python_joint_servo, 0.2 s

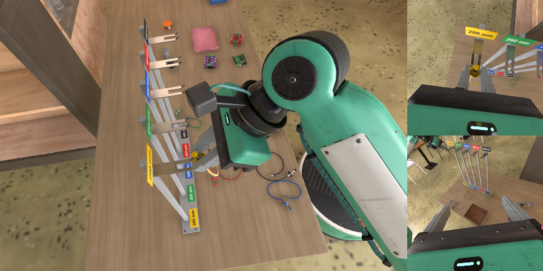R joints 82 31 -34 100 -80 84 -5, 572 -74 627, 21 83 -52, 97 -25 -1, 110. L joints 71 86 -43 109 -114 96 52, 524 609 475, 48 36 -80, 61 -79 0, 21. Torso joints 695. Camera 415 732 829, 30 -39 -87, -87 -49 -8
right.servo_j([1.440, 0.545, -0.597, 1.747, -1.389, 1.466, -0.092])
right.gripper.move(0.110)
left.servo_j([1.236, 1.506, -0.751, 1.901, -1.982, 1.673, 0.913])
left.gripper.move(0.021)
torso.move(0.695)

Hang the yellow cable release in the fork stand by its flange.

left.servo_j([1.234, 1.485, -0.752, 1.861, -2.001, 1.663, 0.889])
left.gripper.move(0.019)
